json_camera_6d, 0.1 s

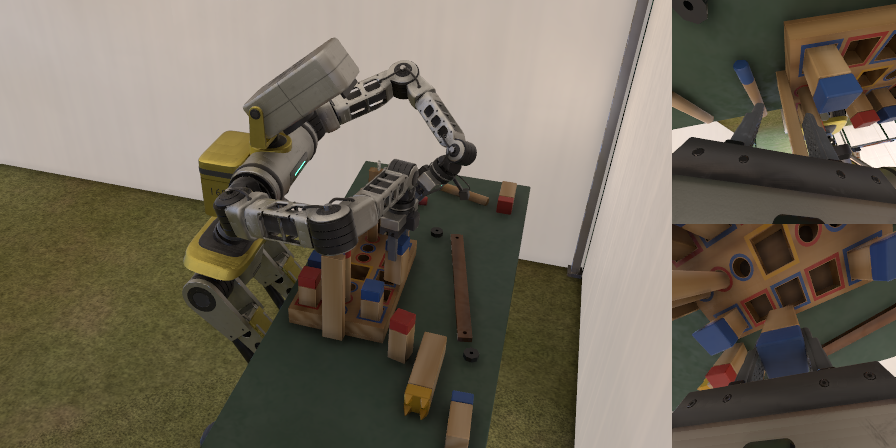R 147 61 1653, 0 82 57, 49 -50 72, 45. L 195 -52 1861, -60 63 50, -50 20 -84, 53. Base. Camera 1162, 0 -82 -57
{"right": {"position": [0.147, 0.061, 1.653], "rotation": [-0.873, -0.275, 0.403, 0.488, -0.498, 0.717], "gripper": 0.045}, "left": {"position": [0.195, -0.052, 1.861], "rotation": [0.630, 0.753, -0.189, -0.497, 0.205, -0.843], "gripper": 0.053}, "base": [0.000, 0.000, 0.000]}

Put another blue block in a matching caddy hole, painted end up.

{"right": {"position": [0.135, 0.052, 1.676], "rotation": [-0.927, -0.219, 0.305, 0.375, -0.527, 0.763], "gripper": 0.032}, "left": {"position": [0.187, -0.036, 1.917], "rotation": [0.758, 0.652, -0.028, -0.393, 0.422, -0.817], "gripper": 0.053}, "base": [0.000, 0.000, 0.000]}
